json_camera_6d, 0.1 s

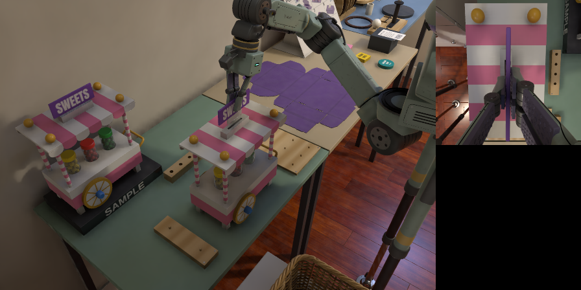R 45 -108 995, -14 86 49, -77 -40 49, 4. Base. Camera 936, -3 -75 -66
{"arm": {"position": [0.045, -0.108, 0.995], "rotation": [-0.622, 0.311, -0.718, -0.771, -0.402, 0.493], "gripper": 0.004}, "base": [0.000, 0.000, 0.000]}

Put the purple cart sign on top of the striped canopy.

{"arm": {"position": [0.047, -0.103, 0.994], "rotation": [-0.621, 0.308, -0.720, -0.772, -0.398, 0.496], "gripper": 0.000}, "base": [0.000, 0.000, 0.000]}
